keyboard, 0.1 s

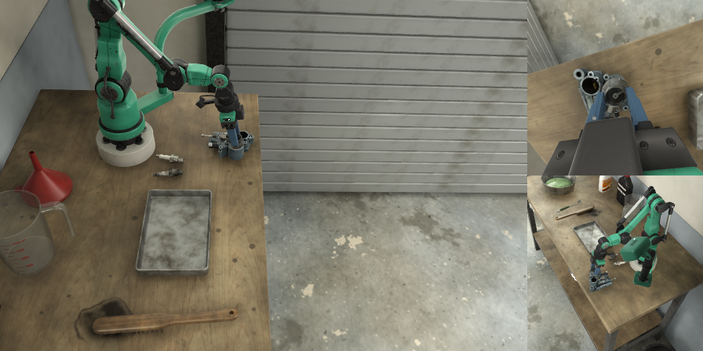R -27 778 857, 20 98 -2, -5 -1 -100, 30. Camera 852, 4 73 68, 100 -6 0

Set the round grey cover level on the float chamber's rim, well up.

> f1 w1 x6
